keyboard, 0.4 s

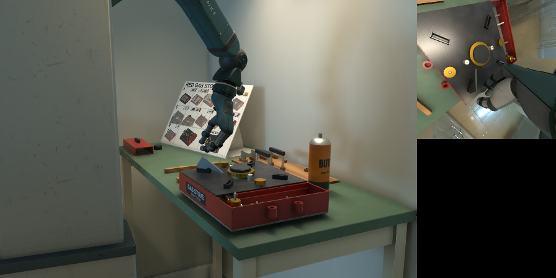R -11 237 1143, -61 76 23, 34 52 -78, 14, tips 15 32 124, 21 61 126, 4 61 125. Base. Camera 383, 0 19 98, 100 1 0

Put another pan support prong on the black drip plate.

> d1 r4 k22 e22
